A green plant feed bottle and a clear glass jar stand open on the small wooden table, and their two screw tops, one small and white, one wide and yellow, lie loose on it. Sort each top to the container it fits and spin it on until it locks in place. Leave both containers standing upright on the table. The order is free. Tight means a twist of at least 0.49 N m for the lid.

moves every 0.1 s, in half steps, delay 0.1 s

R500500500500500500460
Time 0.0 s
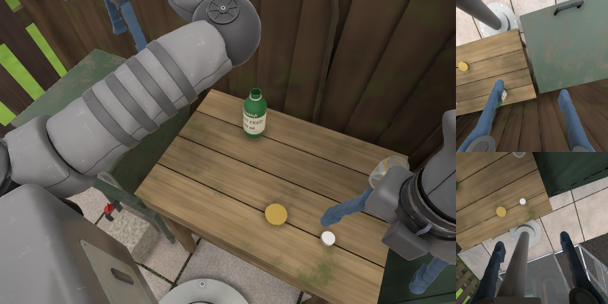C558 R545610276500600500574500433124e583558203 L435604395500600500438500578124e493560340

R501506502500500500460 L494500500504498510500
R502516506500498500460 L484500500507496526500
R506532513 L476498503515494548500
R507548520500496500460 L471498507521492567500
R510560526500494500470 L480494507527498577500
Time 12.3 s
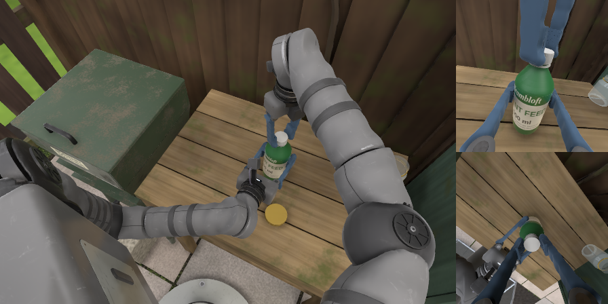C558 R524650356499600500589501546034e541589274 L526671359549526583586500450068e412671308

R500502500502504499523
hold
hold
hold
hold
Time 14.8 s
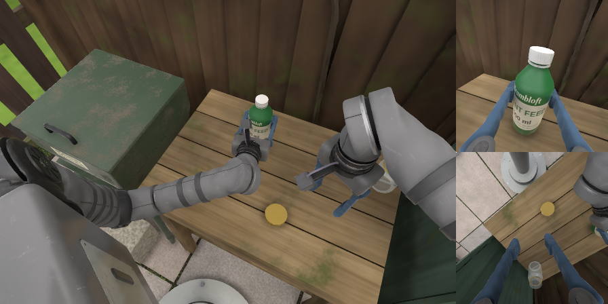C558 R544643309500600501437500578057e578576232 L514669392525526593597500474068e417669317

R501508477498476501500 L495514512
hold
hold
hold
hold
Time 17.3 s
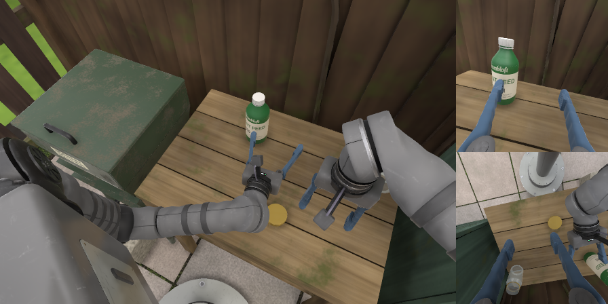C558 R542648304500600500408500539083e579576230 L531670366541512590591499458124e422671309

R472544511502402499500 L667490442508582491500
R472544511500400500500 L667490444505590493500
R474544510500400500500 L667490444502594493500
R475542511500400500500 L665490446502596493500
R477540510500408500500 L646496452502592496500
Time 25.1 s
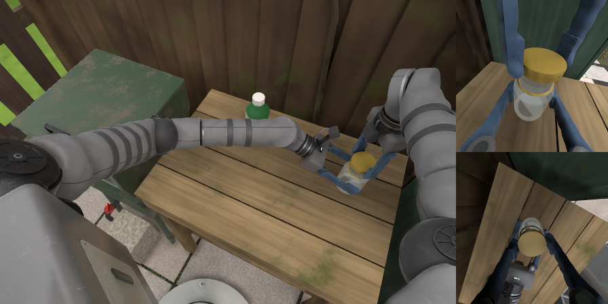C558 R579663344500600499514499401061e554582266 L582684342583543466462500408070e446641355

hold
hold
hold
R498502501
R500508503
R500512503
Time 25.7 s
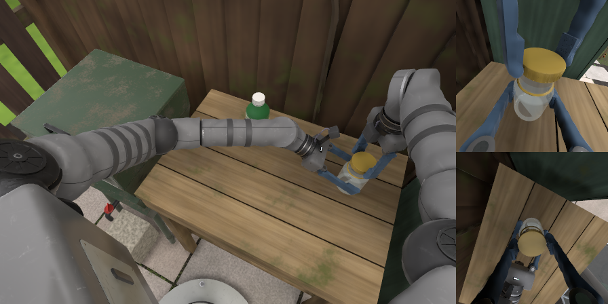C558 R579663344500600500514500401061e554582265 L582684342583543466462500408070e446641355

R500514503
R501514502
R500514500
R500516500
R500514500
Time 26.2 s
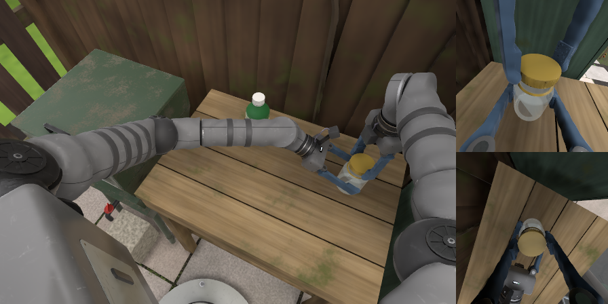C558 R579666344500600500514500401061e553584266 L582684342583543466462500408070e446641355

R500514500
R500514500
R500514500
R500514500
R500500500
hold
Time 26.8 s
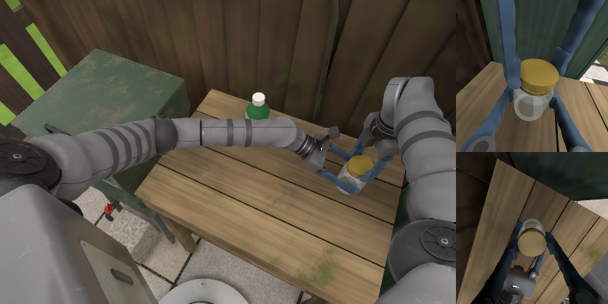C558 R579668344500600500514500401061e553586266 L582684342583543466462500408070e446641355

hold
hold
hold
hold
R500500500500528500500
R500502500500558500500
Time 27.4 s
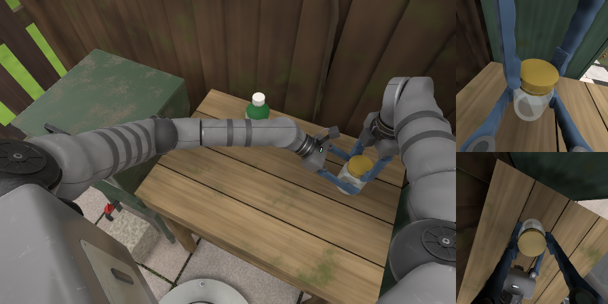C558 R579668344500600500512500401061e553586266 L582684342583543466462500408070e446641355

R500502500500598500500
R500502500500624500500
R498502501500642500500
R498502501500648500500
R498502501500652500500
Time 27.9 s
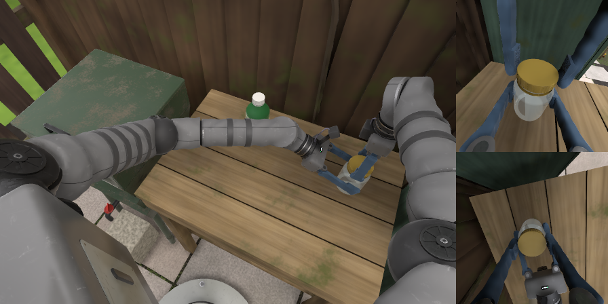C558 R579668344500600500434500425061e552586267 L582684342583543465462500408070e446641355

R500502500500652500500
R500502500502652499500
R501502502502652499500
R501502502502652499500
R501502502500652500500
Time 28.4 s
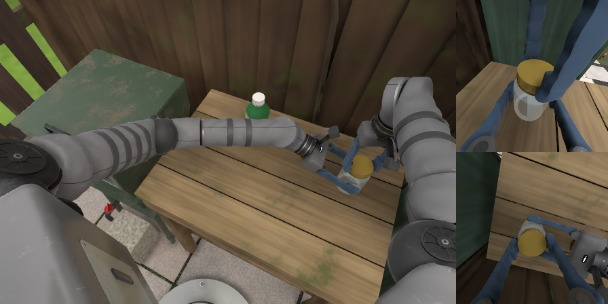C558 R578668344500600500401500512061e553586266 L582684342583543465462500408070e446641355

R501502502502650499500
R501502502502650499500
R501502502502650499500
R501502502500652500500
R501502502500652500500
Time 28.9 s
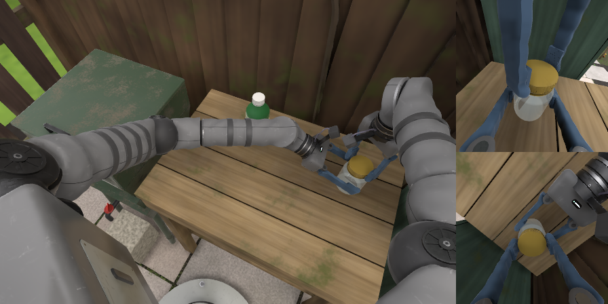C558 R578668344500600500473500596061e553587266 L582684342583543465462500408070e446641355

R503502500500652500500
R503502500502652499500
R503502500502650499500
R503502500502640499500
R503502500500626500500
